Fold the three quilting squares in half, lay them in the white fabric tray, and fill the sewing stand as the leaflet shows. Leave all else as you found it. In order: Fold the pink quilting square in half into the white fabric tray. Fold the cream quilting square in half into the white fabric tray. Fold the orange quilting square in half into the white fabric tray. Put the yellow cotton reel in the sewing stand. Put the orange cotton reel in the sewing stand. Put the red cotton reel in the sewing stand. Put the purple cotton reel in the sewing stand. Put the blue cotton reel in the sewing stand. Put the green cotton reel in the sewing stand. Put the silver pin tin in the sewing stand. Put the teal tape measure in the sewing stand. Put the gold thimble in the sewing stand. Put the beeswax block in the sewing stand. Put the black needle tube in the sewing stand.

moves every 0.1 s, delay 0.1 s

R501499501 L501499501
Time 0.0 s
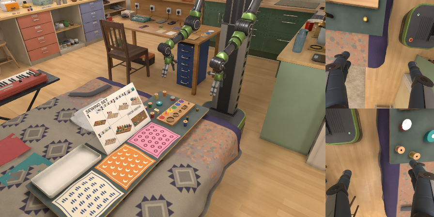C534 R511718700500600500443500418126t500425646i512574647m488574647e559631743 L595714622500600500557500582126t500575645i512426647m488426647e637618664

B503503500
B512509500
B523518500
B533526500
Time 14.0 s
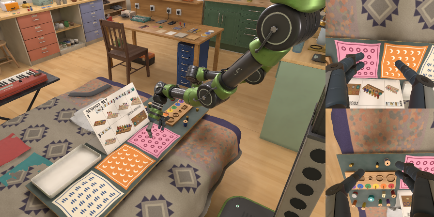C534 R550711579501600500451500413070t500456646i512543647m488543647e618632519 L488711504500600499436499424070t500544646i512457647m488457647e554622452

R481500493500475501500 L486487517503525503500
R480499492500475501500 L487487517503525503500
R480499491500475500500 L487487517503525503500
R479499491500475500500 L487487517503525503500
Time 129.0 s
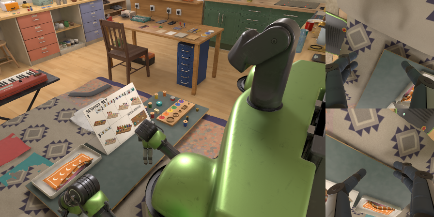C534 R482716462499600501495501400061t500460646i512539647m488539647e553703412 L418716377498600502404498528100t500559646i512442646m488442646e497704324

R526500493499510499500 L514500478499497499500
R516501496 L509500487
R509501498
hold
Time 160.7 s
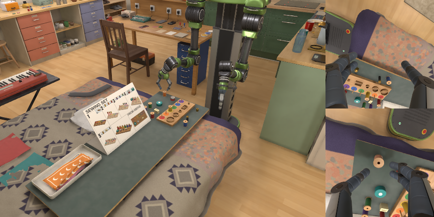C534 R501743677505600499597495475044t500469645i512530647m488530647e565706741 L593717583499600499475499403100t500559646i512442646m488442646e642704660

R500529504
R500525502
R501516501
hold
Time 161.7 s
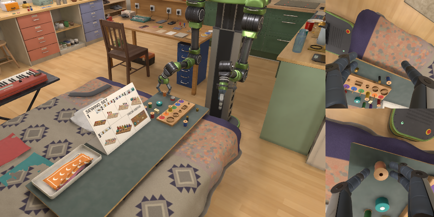C534 R501753679504600499597495475042t500470645i512529647m488529647e567706744 L593717583499600499475499403100t500559646i512442646m488442646e642704660

Rt500505500i500495500m500495500
Rt500505500i500495500m500495500
Rt500505500i500495500m500495500
Rt500505500i500494500m500495500
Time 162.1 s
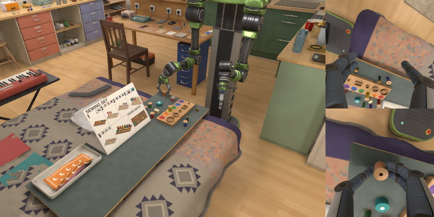C534 R501753679504600499597495475029t500476645i512522647m488523647e567706744 L593717583499600499475499403100t500559646i512442646m488442646e642704660

Rt500505500i500495500m500495500
Rt500499500i500494500m500499500
Rt500504498i500496498m500496498
Rt500510496i500494497m500493497
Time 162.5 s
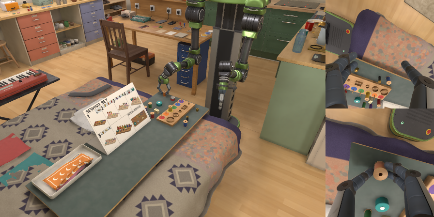C534 R501753679504600499597495475023t500479646i512518647m488520647e567706744 L593717583499600499475499403100t500559646i512442646m488442646e642704660

Rt500513495i500493497m500492497
Rt500510497i500494498m500494498
hold
hold
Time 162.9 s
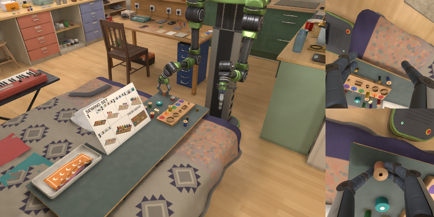C534 R501753679504600499597495475021t500480645i512518646m488519646e567706744 L593717583499600499475499403100t500559646i512442646m488442646e642704660

R500494501m500493498
R500488500i500493497
R500479499
R501474496t500510497i500492497
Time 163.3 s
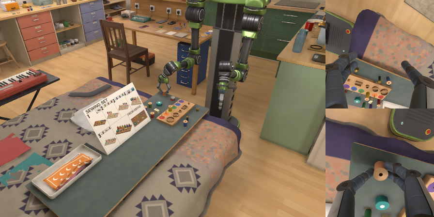C534 R501751679504600499597495475021t500480645i512518646m488519646e567706744 L593717583499600499475499403100t500559646i512442646m488442646e642704660

R501473492m500492498
R501474486
R500477477
R500479469
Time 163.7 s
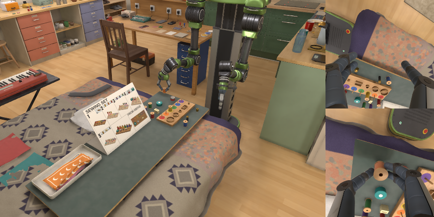C534 R501743676504600499597496475021t500481645i512518646m488519646e565706741 L593717583499600499475499403100t500559646i512442646m488442646e642704660

R499482460t500511496i500491497m500491497
R499484454
R499486449
R500488448
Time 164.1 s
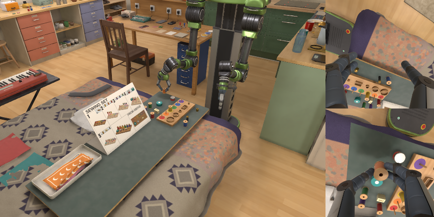C534 R501737663504600499597496475020t500481645i512518646m488519646e559706731 L593717583499600499475499403100t500559646i512442646m488442646e642704660

R500491448i500490497
R501494450
R501496452
R502498453
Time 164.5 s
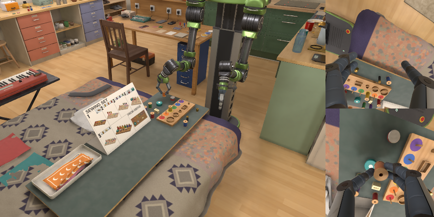C534 R500734646504600500597496475020t500481645i512518646m488519646e552704717 L593717583499600499475499403100t500559646i512442646m488442646e642704660

R502499454
R502500454
R503500454
R503501454
